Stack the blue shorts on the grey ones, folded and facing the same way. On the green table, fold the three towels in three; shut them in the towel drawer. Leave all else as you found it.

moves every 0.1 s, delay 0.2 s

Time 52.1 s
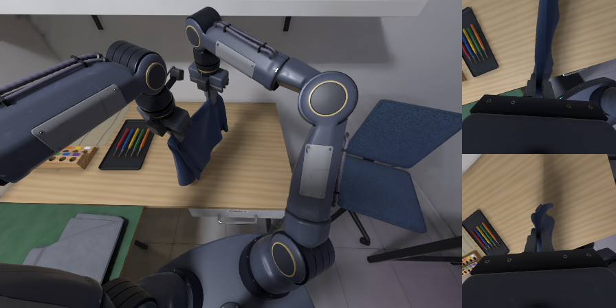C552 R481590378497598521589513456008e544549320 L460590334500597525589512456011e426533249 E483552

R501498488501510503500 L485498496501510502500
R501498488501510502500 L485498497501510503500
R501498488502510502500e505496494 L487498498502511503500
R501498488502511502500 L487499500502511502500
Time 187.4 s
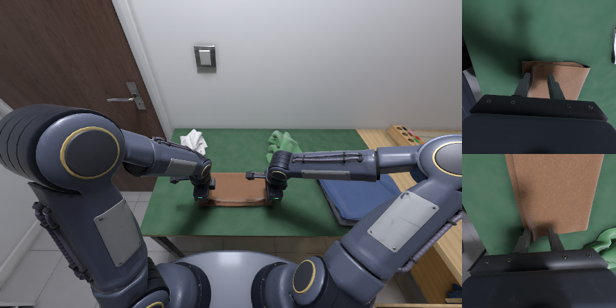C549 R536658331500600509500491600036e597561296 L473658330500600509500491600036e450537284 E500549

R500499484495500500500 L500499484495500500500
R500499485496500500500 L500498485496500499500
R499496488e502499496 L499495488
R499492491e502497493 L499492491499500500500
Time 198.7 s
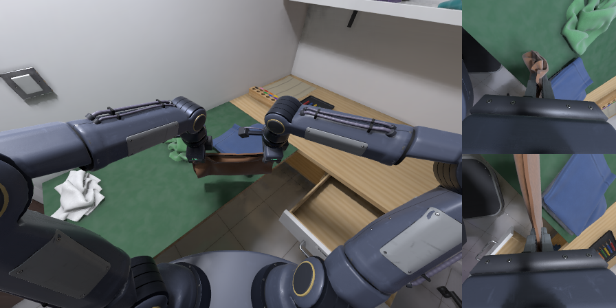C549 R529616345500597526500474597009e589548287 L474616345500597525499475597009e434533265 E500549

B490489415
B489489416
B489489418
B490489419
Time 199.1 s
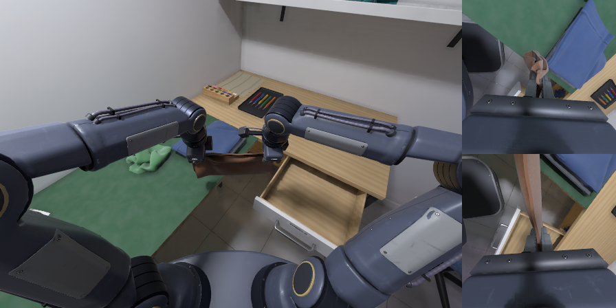C549 R529616345500597526500474597009e589548287 L474616345500597525499475597009e434533265 E500549

B491490424
B491490428
B492491431
B492491437
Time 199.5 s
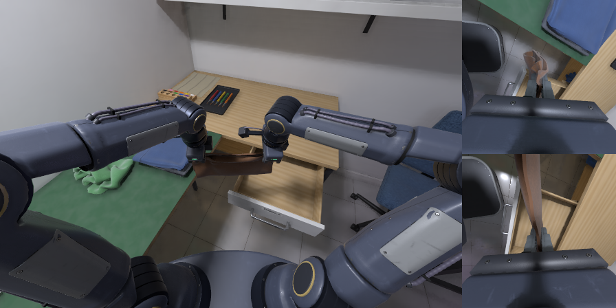C549 R529616345500597526500474597009e589548287 L474616345500597525499475597009e434533265 E500549

B493492440
B493492444
B494494451
B495494458
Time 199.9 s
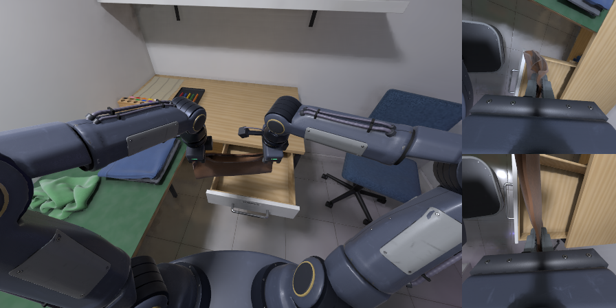C549 R529616345500597526500474597009e589548286 L474616345500597525499475597009e435533266 E500549

R499499499 B496495462
B496496470
B497497476
B498497483
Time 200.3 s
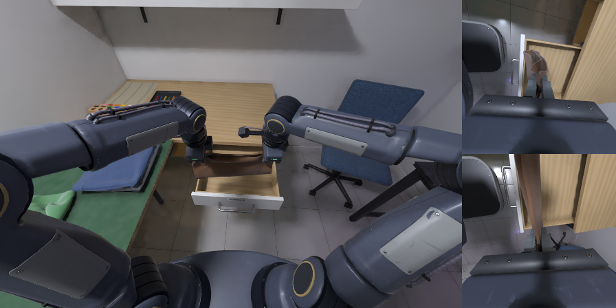C549 R529616345500597526500474597009e590548285 L474616345500597525499475597009e435533266 E500549

B499498489
hold
hold
hold
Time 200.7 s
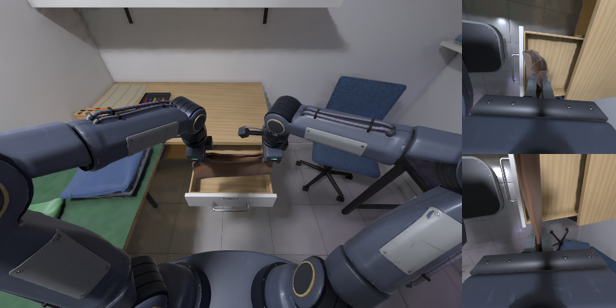C549 R529616345500597526500474597009e591548284 L474616345500597525499475597009e436533267 E500549

hold
R500499499500500500500 L500499499500500500500
hold
hold
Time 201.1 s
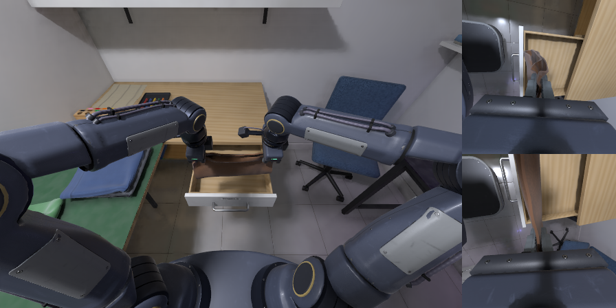C549 R529616345500597526499474597009e591548284 L474616345500597525499475597009e436533267 E500549

hold
hold
hold
hold
hold
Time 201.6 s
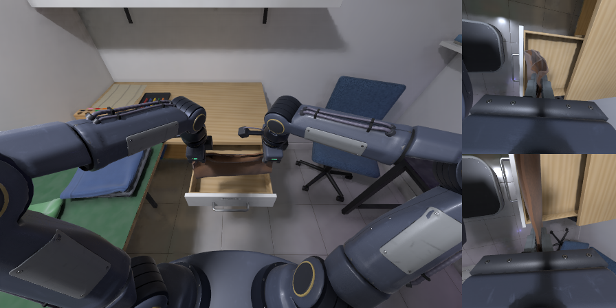C549 R529616345500597526499474597009e591548284 L474616345500597525498475597009e436533267 E500549

hold
R499503510502501500500 L498503510502501500500
R498507521504501500500 L497507522504501500500
R498509527505501500500 L497509527505501501500
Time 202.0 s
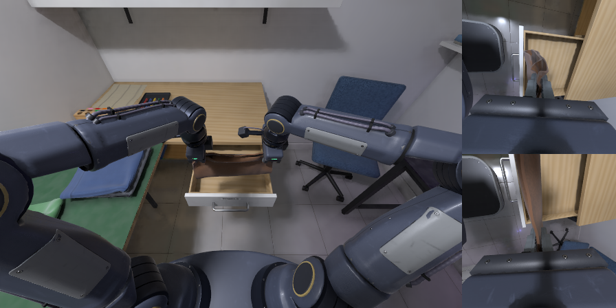C549 R529616345500597526499474597009e591548284 L474616345500597525499475597009e436533267 E500549

R498509527506501500500 L497509526505501501500
R498508526506501500500 L497508526506501500500
R497508526506500500500 L497508527506500500500
R497508527506500500500e498511518 L497508527506500501500
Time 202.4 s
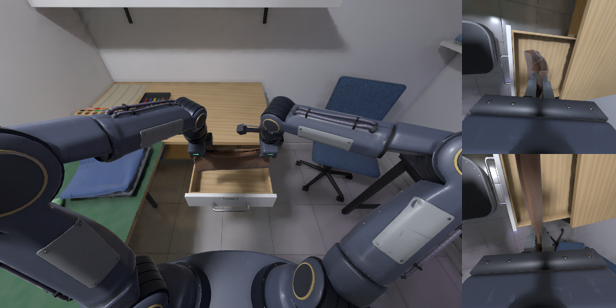C549 R528619356500595531500469595009e590552291 L473619356500595531499469595009e440534273 E500549

R498508526505501500500e498512518 L497508526506501501500
R498507526506501500500 L497508526506501500500
R497508526506500500500 L497508526506501500500
R498512525506500500500 L498512525506500500500
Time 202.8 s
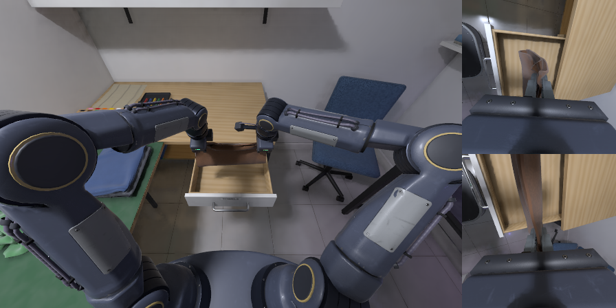C549 R527623366500593537500463593009e588556299 L472623366500593537500463593009e444535280 E500549

R500515524506500500500 L500515524506500500500
R501517523506500500500 L500517523505500500500
R501517524506500500500 L500517524506500500500
R500517524506501500500e498516516 L499517524506500500500
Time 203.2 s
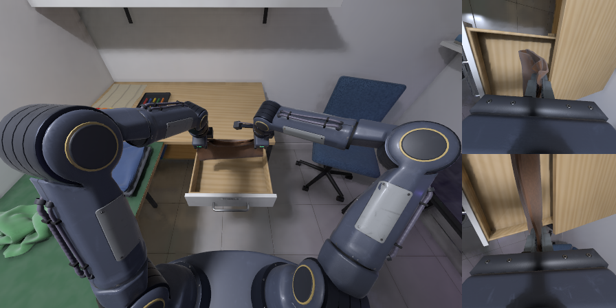C549 R526628377500590543500457590009e586561305 L471628377500590543500457590009e448539287 E500549

R500517523506500500500 L499517524506500500500
R500517523506500500500 L500517523506500500500
R500517523505500500500 L500517523506500500500
R500517524505500500500 L499517523506500500500
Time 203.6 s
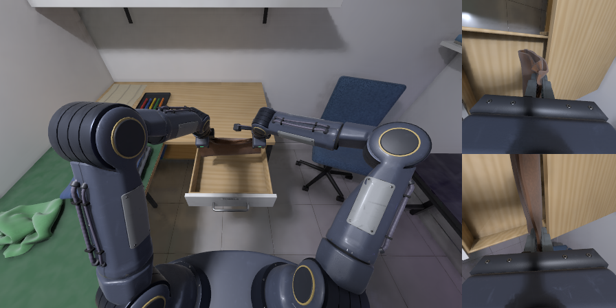C549 R526637389500586550500450586009e585567312 L471637389500586550500450586009e453543296 E500549

R501518523506500500500 L499518523505500500500
R500520516505500500500 L500520517504500500500
R500524511504500500500 L500524511504500500500
R500525508504500500500e498517510 L499525508504500500500
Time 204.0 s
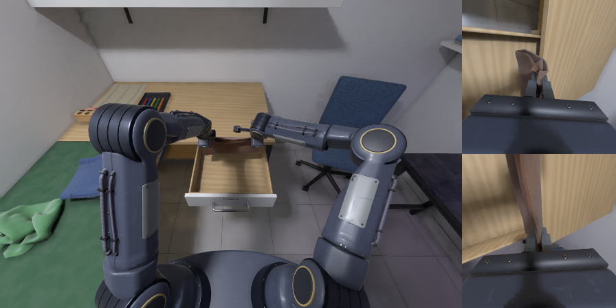C549 R526645399500583556500444583009e583573317 L471645399500583556500444583009e457550304 E500549

R500526507e498519511 L499526507504500500500
R501526508503500500500 L500526508
R501525507503500500500 L500526507503500500500
R500526500 L499527501
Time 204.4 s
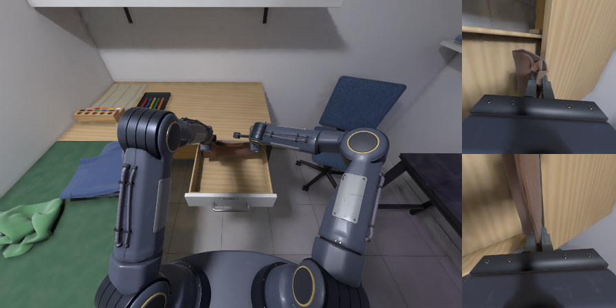C549 R526656404500581559500441581009e581580322 L471656404500580559500441580009e461556311 E500549

R499526493 L499525493
R500522489 L499521488
R500516487 L499516487
R500513487e504508501 L499513487
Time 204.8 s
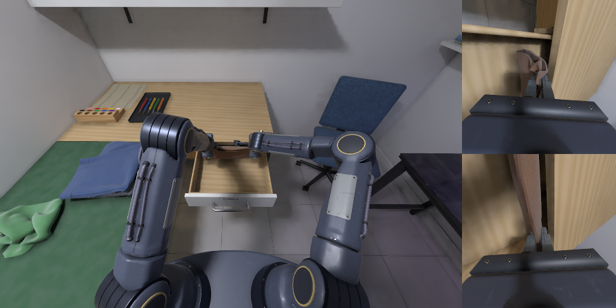C549 R526668404500579561500439579009e580585324 L471668404500579561500439579009e466563316 E500549

R500513486 L499513487
R500514485 L500514485500500500500
R500514484499500500500 L500515483499500500500
R500515483 L499515483499500500500
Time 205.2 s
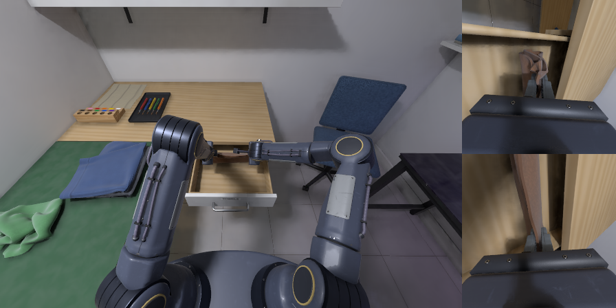C549 R526675399500579561500439579009e582588325 L471675399501579561500439579009e471565316 E500549

R500514484498501500500 L499514484498500501500
R500513484 L499513485498500501500
R500512486498500499500 L499512486498500500500
R500512486498500499500 L499512486498500500500
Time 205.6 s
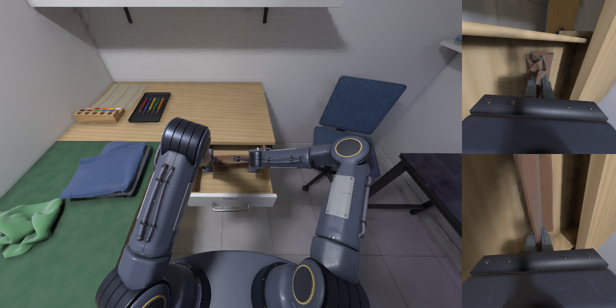C549 R526681392500581559501441581009e582590325 L471681392500581559500441581009e474567316 E500549

R500510488498500500500 L499511488
R500506492 L499506492499500500500
hold
hold
